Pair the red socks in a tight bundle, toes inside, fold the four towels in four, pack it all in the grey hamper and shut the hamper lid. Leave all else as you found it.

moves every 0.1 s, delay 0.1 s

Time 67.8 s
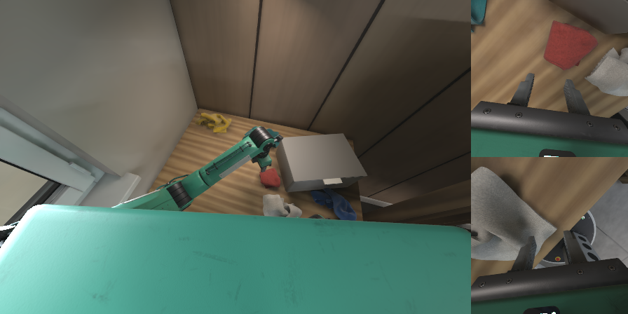C558 R562687271500600500553500415045e600630186 L527665344512599504538499408049e444637295 E503558

L457488505500487494500
L456490504500488494500
L454491503501488494500
L453491503501488495504
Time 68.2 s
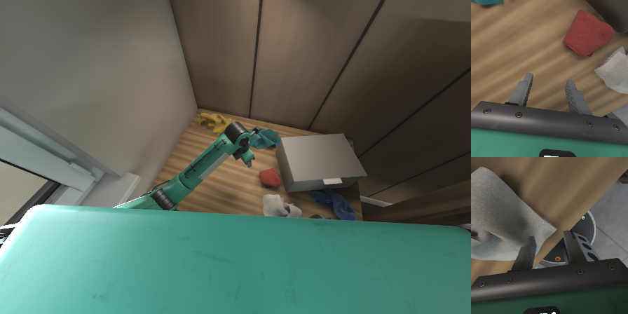C558 R562687271500600500553500415045e600630186 L509660346520598508554496416053e430641289 E503558

L452492503501488494500
L451494502501488494500
L449496501501488494500
L451497501501489495500
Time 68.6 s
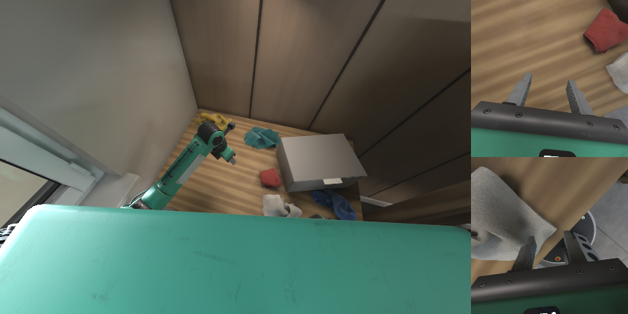C558 R562687271500600500553500415045e600630186 L490657348527595513568492427057e416643280 E503558

L468498500500493497500
L488499500500498499503
R500500500 L500499500500500500500
hold
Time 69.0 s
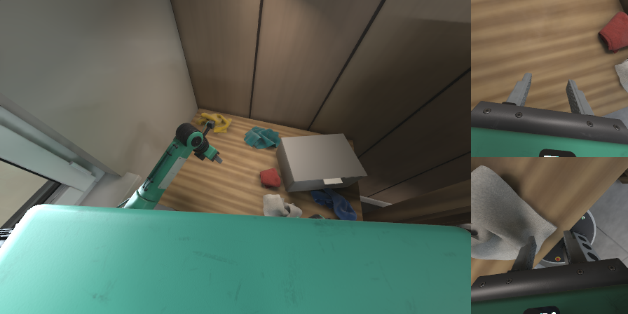C558 R562687271500600500553500415045e600630186 L476656348530594517574488434060e407643274 E503558

hold
hold
R500506499
R502512499
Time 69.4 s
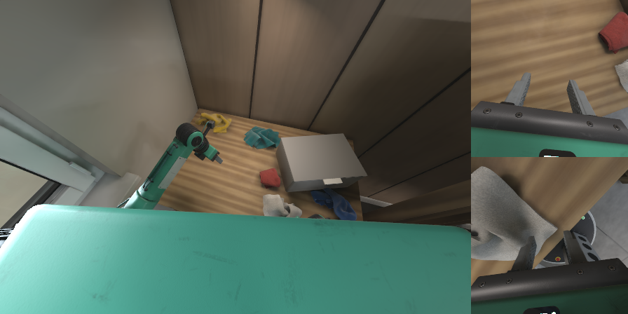C558 R562687271500600500553500415045e600630186 L476656348530594517574488434060e407643274 E503558

R502514499
R502511499
R501510499
R501508499
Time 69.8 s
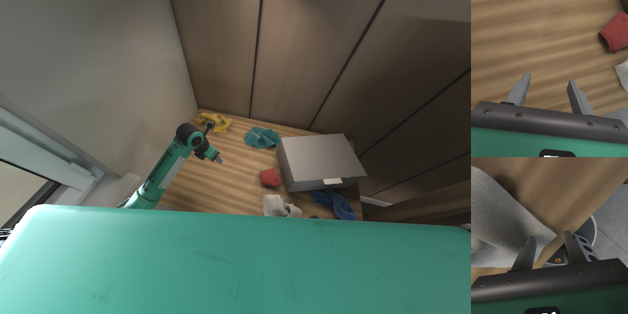C558 R563692271500600500553500415045e599630186 L476656348529594517574488434060e407643274 E503558

R500507499
R500505499
R500504499
hold
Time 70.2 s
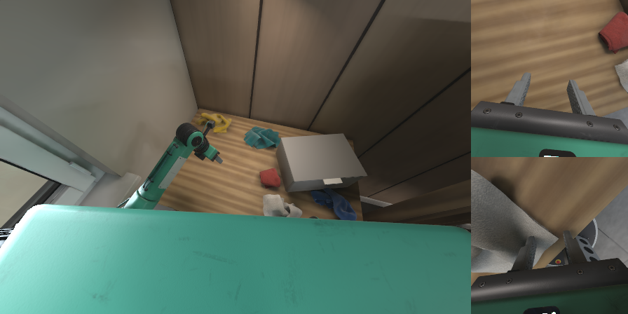C558 R563695271500600500553500415045e599630186 L476656348530594517574488434060e407643274 E503558

hold
R500502499
R499502500500500499492
R499502501
R499502501499500499489
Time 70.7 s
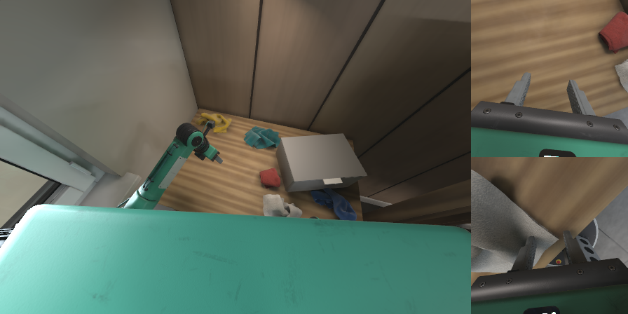C558 R563695271500600501553501415041e599630186 L476656348530594517574488434060e407643274 E503558

R499502501
R498502501499500500490
R498502502500500500490
R498502501500500500492
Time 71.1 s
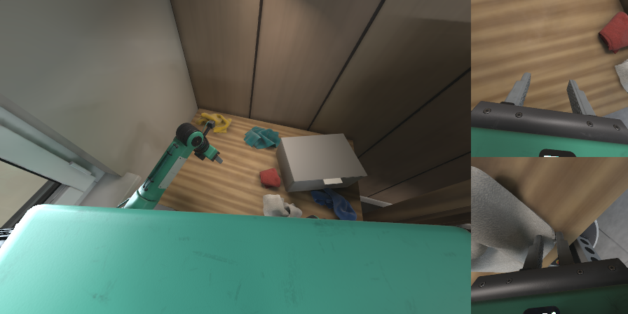C558 R562695272500600500553500415020e599631187 L476656348530594517574488434060e407643274 E503558

R498502502
R498502502499500500494
R498502502500500500494
hold
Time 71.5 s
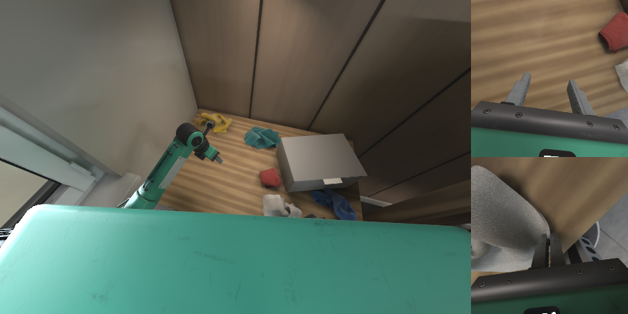C558 R561695273500600500553500415004e598632188 L476656348530594517574488434060e407643274 E503558

hold
hold
hold
Le508504496
Le520510490
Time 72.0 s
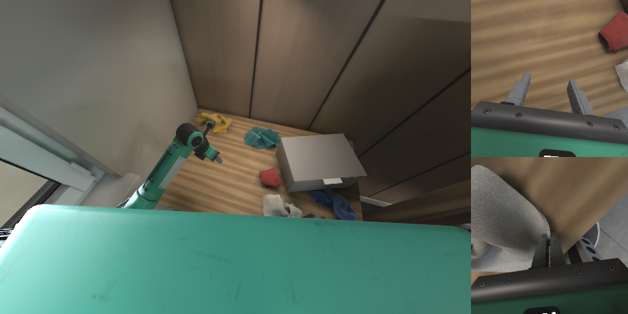C558 R561695274500600500553500415004e598632188 L476656348529594517574488434060e407643274 E503558

Le530513486
L500500499e534512485
Le533510486
hold
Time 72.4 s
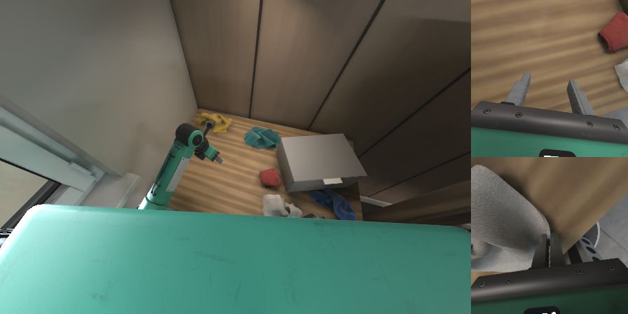C558 R561695274500600500553500415004e598632188 L476656348530594517574488434060e418647269 E503558

Le509503497
hold
hold
hold
